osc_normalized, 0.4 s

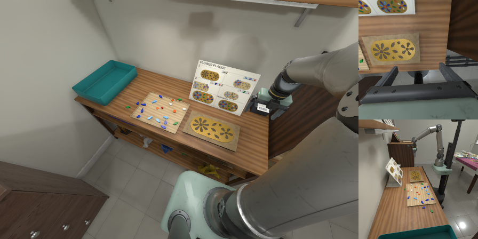R 463 -45 283, 0 0 -100, 0 -100 0, 110. Base. Camera -1 176 732, 52 21 -82, 38 -93 0

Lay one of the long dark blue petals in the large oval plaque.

[0.000, 0.000, 0.000, 0.000, 0.000, 0.000, -1.00, -0.002, 0.039, 0.210]
